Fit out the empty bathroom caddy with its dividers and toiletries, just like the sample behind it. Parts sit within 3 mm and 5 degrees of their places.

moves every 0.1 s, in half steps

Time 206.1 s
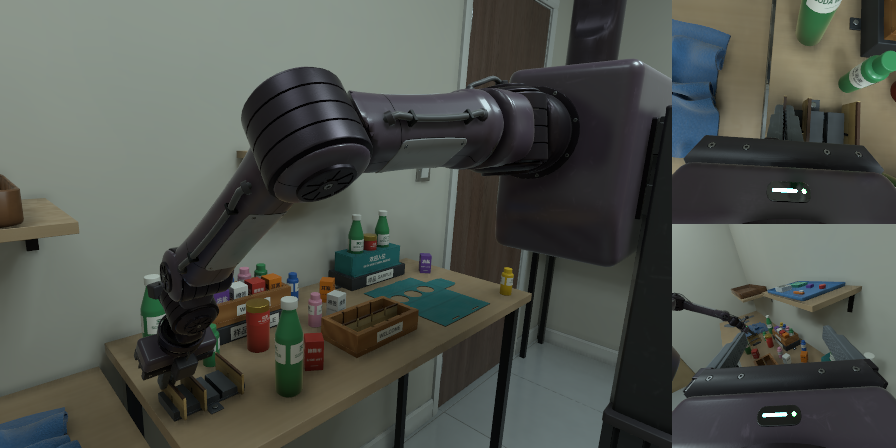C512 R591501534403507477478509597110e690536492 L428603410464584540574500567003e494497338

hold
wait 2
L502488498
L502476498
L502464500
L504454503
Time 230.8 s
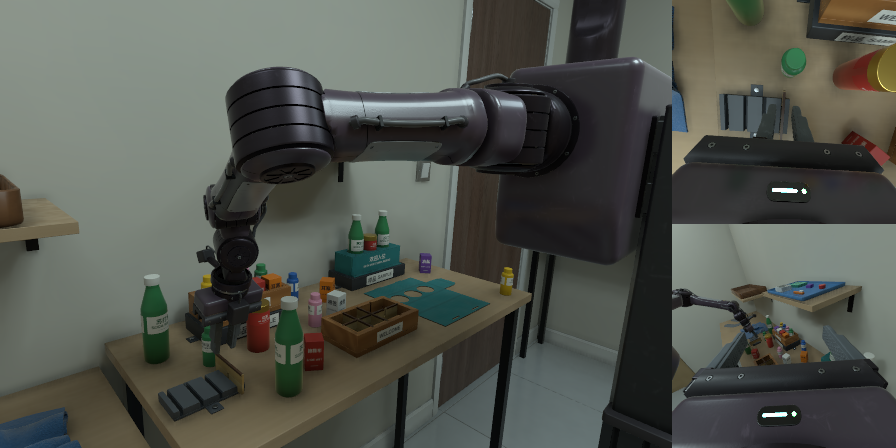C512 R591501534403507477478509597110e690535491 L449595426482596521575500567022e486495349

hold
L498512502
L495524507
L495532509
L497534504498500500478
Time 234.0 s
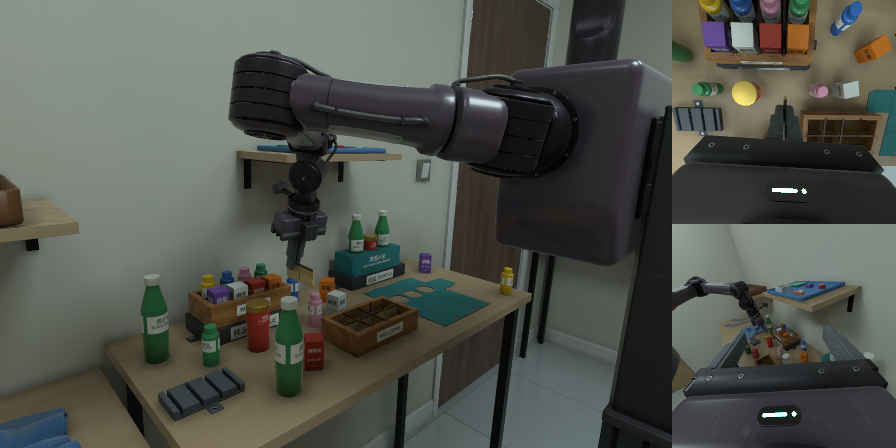C512 R591501534403507477478509597110e690536491 L480568469484596521580500561003e479485381

L588504561502524500500e503496572
L592510555502522500500e507498572
L593514549500514500500e512504579
L595518546500504500500e519504586
L594524541502490500500
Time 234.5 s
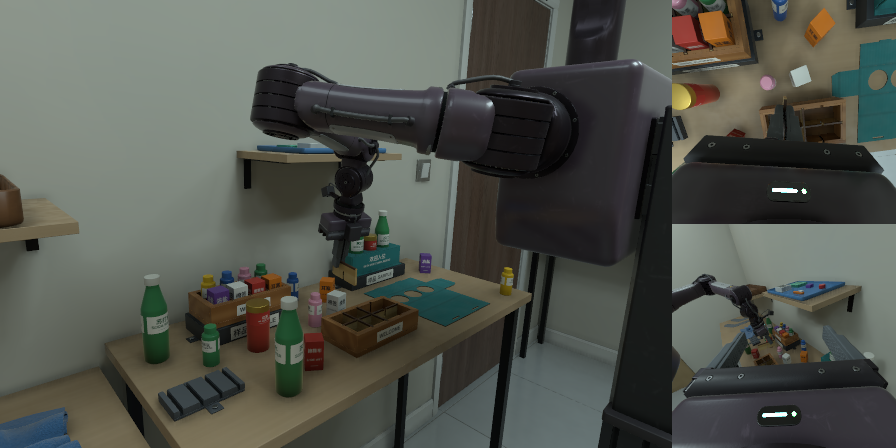C512 R591501534403507477478509597110e690536491 L506572484486596523586500551003e482485403

L593532533502480500500
L590542527500476500500
L583550522500478500500e548510591
L560556513500482500500e541512567
L535554506502490500500e526526543
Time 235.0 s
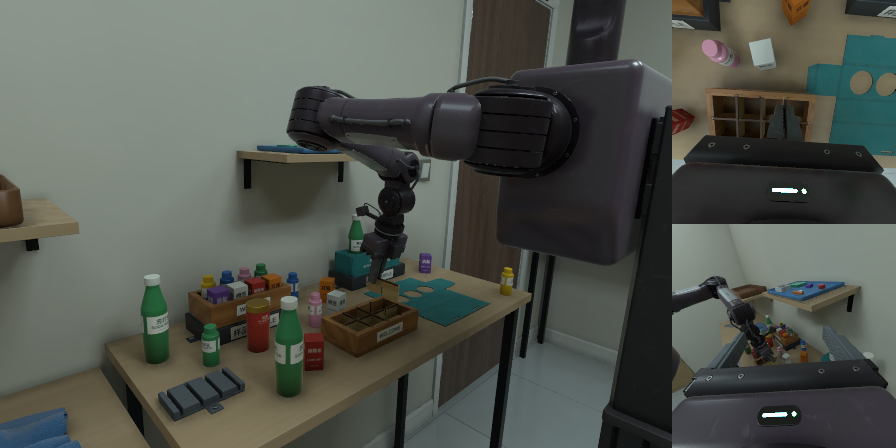C512 R591501534403507477478510597110e690536491 L527586491482596520575501566003e492490426

L516542498500496498500
L501524496500498498500
L499510496
hold
hold
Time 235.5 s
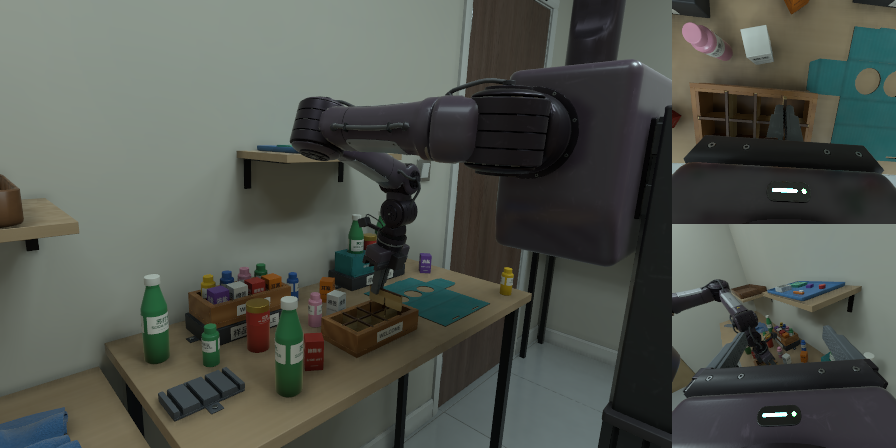C512 R591501534403507477478509597110e690536491 L528591491482597519574500567003e494494428

L500498498
hold
hold
L497498494
L497498494
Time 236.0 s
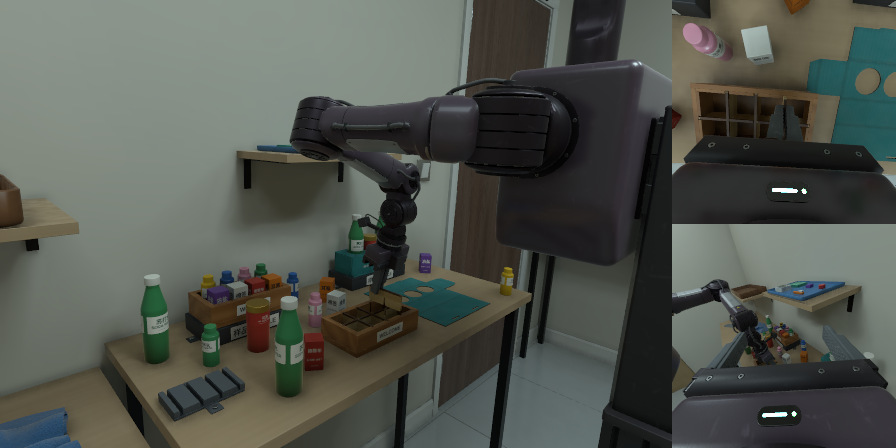C512 R591501534403507477478509597110e690536491 L528591490482597519574500567003e494494427

hold
hold
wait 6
L499504496
L501508496
L501508496
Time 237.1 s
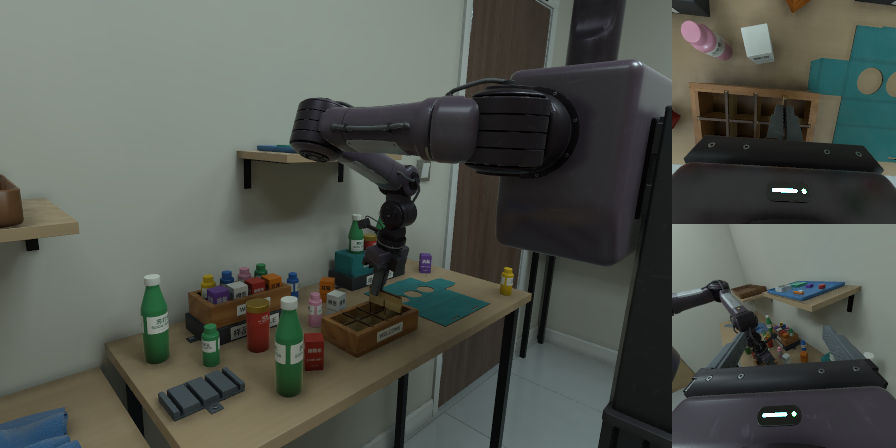C512 R591501534403507477478509597110e690536491 L528592490482597519574500567003e494494427

L501508496502500502500
L499510496
L499510496500500500500
L499510496
L499508496
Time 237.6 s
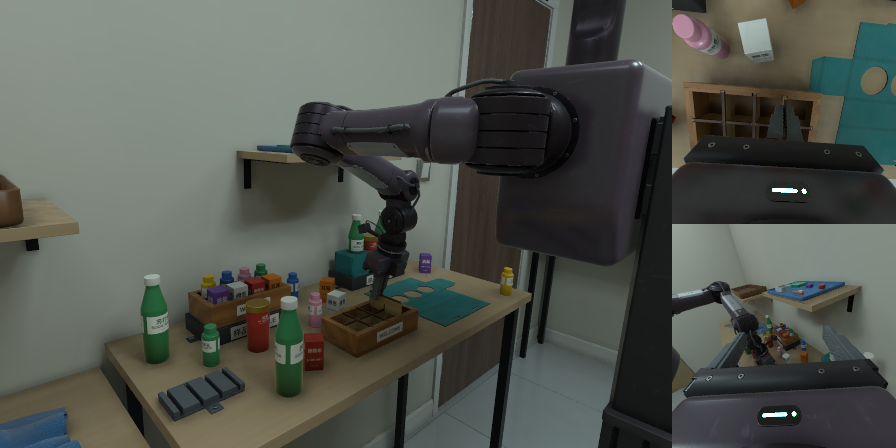C512 R591501534403507477478509597110e690536491 L528595490482596520574500567003e494496428

L500508498
L500510498
L501510496
L501508496
L500508498
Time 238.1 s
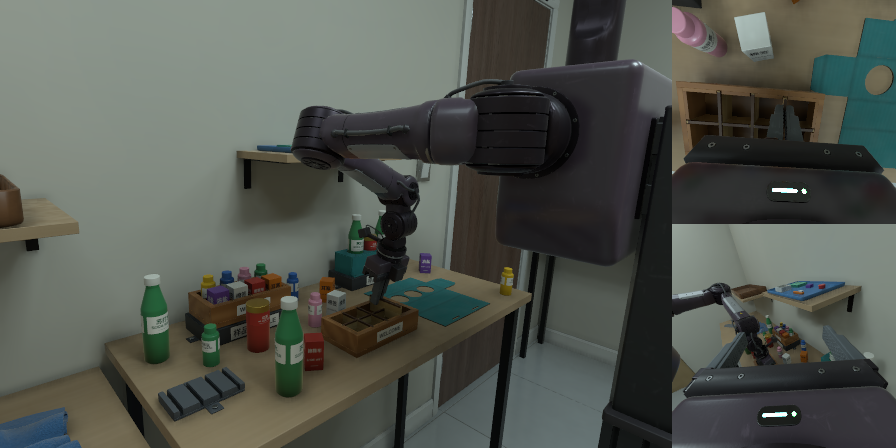C512 R591501534403507477478509597110e690536491 L528597490482596520574500567003e494497428

L500508498
L499510496
L499510496
L500508498
L500508498
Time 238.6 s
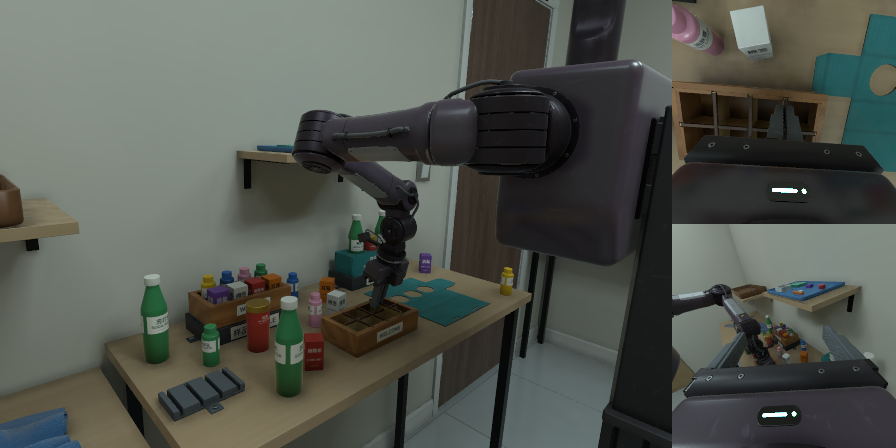C512 R591501534403507477478509597110e690536491 L528600490482596520574500567003e495499428

L500508498
L499508496
L499510496
L500510498
hold
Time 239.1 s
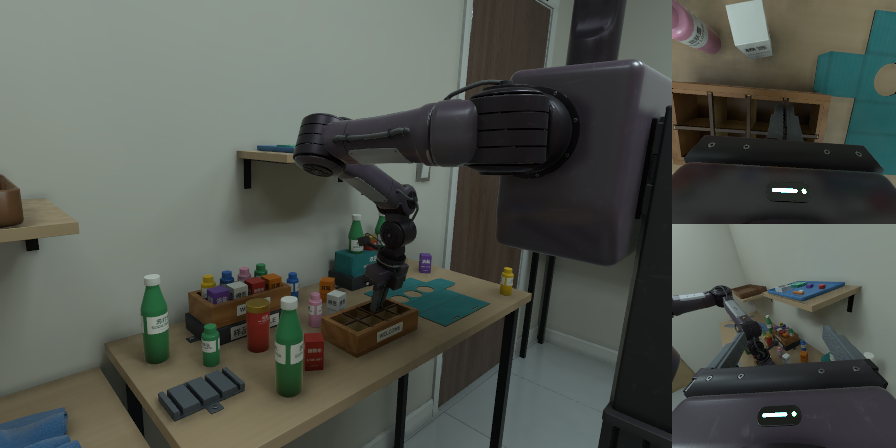C512 R591501534403507477478509597110e690536491 L528602490482596520574500567003e495501429

L500498498
hold
hold
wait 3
L499498496500500500512
hold
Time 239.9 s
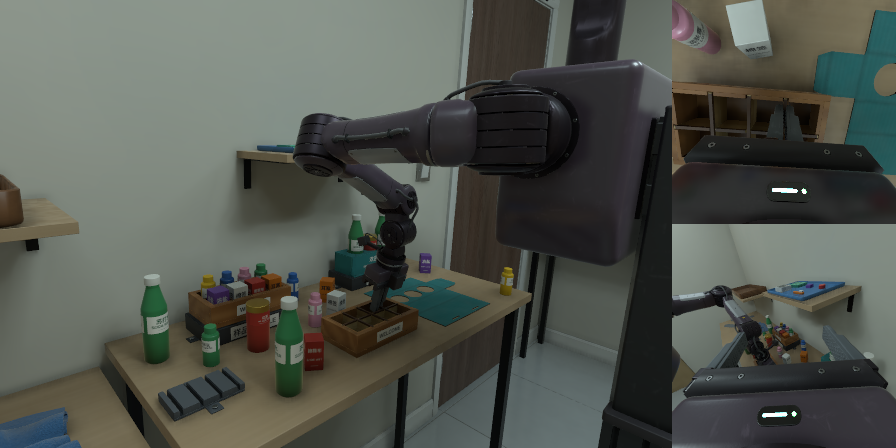C512 R591501534403507477478509597110e690536491 L528602490482596520574500567003e495501429

hold
hold
hold
hold
L500494498
L502482498
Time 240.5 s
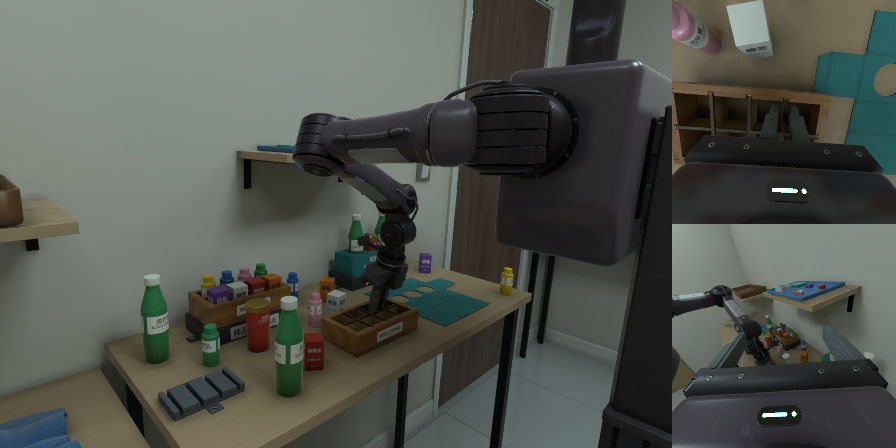C512 R591501534403507477478509597110e690536491 L528602490482596520574500567015e495500429

L498466498502498502500
L488452502502496504500
L473446507505492507540
L456452516512486513500
L442460521514480516500
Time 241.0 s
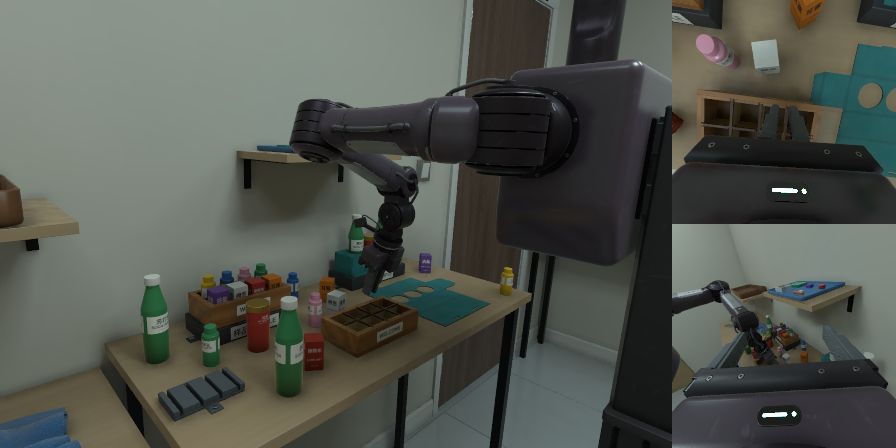C512 R591501534403507477478509597110e690536491 L522590492475594523570501572015e493494427

L435468524514476518500
L437476524514478518500
L442486519514480518500
L451496514512484515500
L471514508507490509500
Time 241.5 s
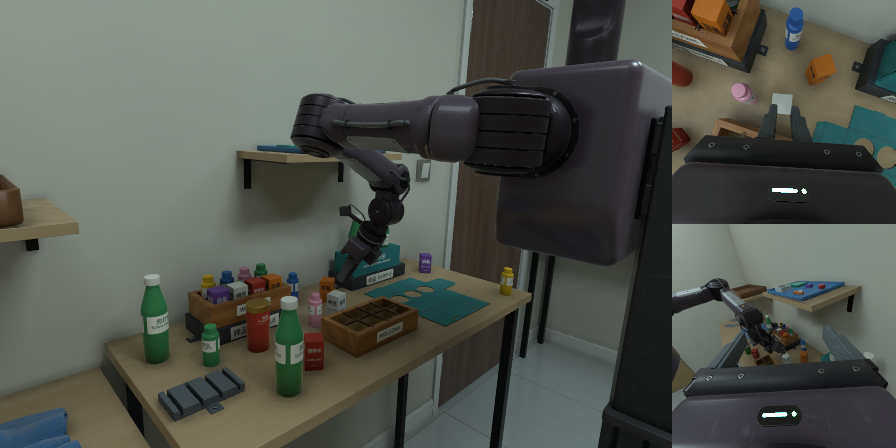C512 R591501534403507477478509597110e690536491 L506585499456585528554501584026e494493428

L486526502505494505500
L496524499
L500514498
hold
hold
